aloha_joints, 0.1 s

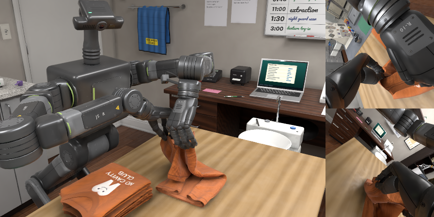R joints 98 48 -85 129 89 -42 -3, 375 -13 123, 18 24 -95, 9 96 26, 0, tips 14 38 124, 21 53 127, 3 52 127, -13 47 122, -28 48 109. L joints 107 9 -84 80 102 -76 -28, 485 -76 149, 18 24 -95, 10 96 26, 0, tips 16 -41 124, 22 -52 126, 5 -50 125, -13 -47 122, -28 -49 110. Torso joints 224. Base. Camera 882 -752 543, -54 77 -34, 82 57 -2
[1.869, 0.160, -1.469, 1.394, 1.772, -1.323, -0.488, 0.00, 0.016, -0.041, 0.124, 0.022, -0.052, 0.126, 0.005, -0.050, 0.125, -0.013, -0.047, 0.122, -0.028, -0.049, 0.110, 1.712, 0.844, -1.478, 2.245, 1.553, -0.733, -0.056, 0.00, 0.014, 0.038, 0.124, 0.021, 0.053, 0.127, 0.003, 0.052, 0.127, -0.013, 0.047, 0.122, -0.028, 0.048, 0.109, 0.224, 0.000, 0.000, 0.000]

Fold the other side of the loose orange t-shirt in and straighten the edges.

[1.899, 0.264, -1.413, 1.521, 1.795, -1.345, -0.495, 0.00, 0.020, -0.077, 0.105, 0.019, -0.029, 0.115, 0.005, -0.040, 0.120, -0.013, -0.047, 0.122, -0.028, -0.050, 0.109, 1.783, 0.718, -1.473, 2.269, 1.378, -0.806, 0.221, 0.00, 0.020, 0.074, 0.105, 0.019, 0.030, 0.116, 0.005, 0.039, 0.120, -0.013, 0.047, 0.122, -0.028, 0.048, 0.109, 0.224, 0.000, 0.000, 0.000]
